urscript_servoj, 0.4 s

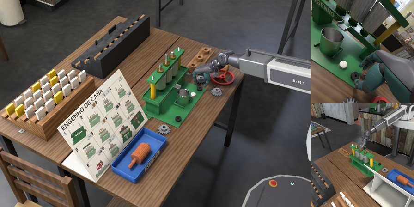R joints 17 73 116 15 -38 -24, 707 -154 56, 0 0 -100, 100 -3 0, 39, tips 15 21 122, 24 74 123, 6 74 123, -9 32 78, -18 32 70. Torso joints 707. Base. Camera 215 1208 1324, 35 -62 -70, -87 -49 0
servoj([0.2959, 1.2787, 0.116, 0.2646, -0.6662, -0.4220])
rq_move(149)
set_thumb([0.015, 0.021, 0.122])
set_index([0.024, 0.074, 0.123])
set_middle([0.006, 0.074, 0.123])
set_ring([-0.009, 0.032, 0.078])
set_little([-0.018, 0.032, 0.070])
set_torso([0.707])
set_base([0.000, 0.000, 0.0000])

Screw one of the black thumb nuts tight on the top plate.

servoj([0.2982, 1.2390, 0.126, 0.2781, -0.6354, -0.4509])
rq_move(150)
set_middle([0.006, 0.074, 0.122])
set_ring([-0.009, 0.031, 0.077])
set_little([-0.018, 0.033, 0.070])
